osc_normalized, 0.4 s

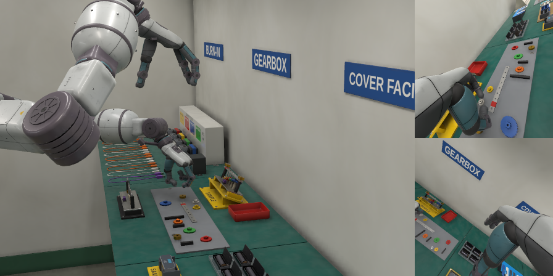R 630 -289 538, 0 0 -100, 100 0 0, 119, tips 21 -14 152, 30 130 154, 6 130 155. L 792 176 74, 0 -4 -100, -67 74 -3, 11, tips 24 -35 133, 26 -79 135, 8 -54 92. Base. Camera 266 -1655 691, 32 92 -22, 94 -34 -2

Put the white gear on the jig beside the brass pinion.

[-0.001, 0.002, 0.002, 0.000, 0.000, 0.000, -1.00, 0.000, 0.000, 0.000, 0.000, 0.000, 0.000, 0.000, 0.000, 0.000, 0.207, -0.052, -0.064, -0.018, 0.009, 0.170, 0.84, -0.001, -0.011, 0.003, 0.000, -0.021, 0.008, -0.001, -0.002, 0.007, 0.000, 0.000, 0.000]
